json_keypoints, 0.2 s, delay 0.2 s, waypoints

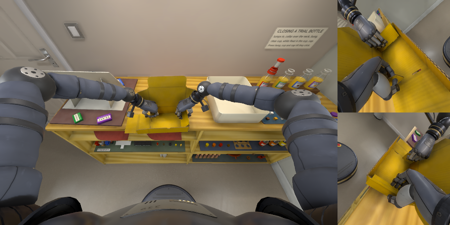R 545 -98 886, 2 -13 -99, -4 99 -13, 26, tips 15 27 123, 21 67 125, 4 69 125, -13 67 122, -28 68 109. L 555 103 871, 9 3 -100, -7 100 2, 0, tips 19 -33 108, 20 -47 106, 7 -46 61, -10 -43 56, -22 -41 50. Base. Head 0 52. Camera 120 -1 1461, 62 0 -78, 0 -100 0
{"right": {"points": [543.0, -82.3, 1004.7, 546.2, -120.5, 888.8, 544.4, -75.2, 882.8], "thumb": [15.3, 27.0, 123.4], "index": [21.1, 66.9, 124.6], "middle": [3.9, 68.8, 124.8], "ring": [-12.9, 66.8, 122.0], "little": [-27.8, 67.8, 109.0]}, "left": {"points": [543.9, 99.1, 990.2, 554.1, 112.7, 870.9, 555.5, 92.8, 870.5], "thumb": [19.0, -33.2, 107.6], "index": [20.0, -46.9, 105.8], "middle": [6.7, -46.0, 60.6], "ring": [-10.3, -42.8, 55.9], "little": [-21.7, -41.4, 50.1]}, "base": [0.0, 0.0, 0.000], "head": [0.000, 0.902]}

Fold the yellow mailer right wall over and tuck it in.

{"right": {"points": [546.0, -88.2, 994.5, 547.9, -117.3, 877.2, 546.6, -89.0, 873.7], "thumb": [17.3, 46.7, 117.7], "index": [20.2, 57.3, 122.2], "middle": [3.8, 62.1, 123.5], "ring": [-11.9, 62.1, 120.7], "little": [-27.8, 67.6, 109.0]}, "left": {"points": [545.6, 102.3, 975.0, 552.7, 114.8, 855.4, 554.0, 94.8, 855.1], "thumb": [19.8, -49.8, 95.2], "index": [24.0, -30.2, 92.2], "middle": [6.7, -44.8, 62.9], "ring": [-10.6, -42.3, 55.9], "little": [-21.1, -40.3, 51.6]}, "head": [0.002, 0.901]}
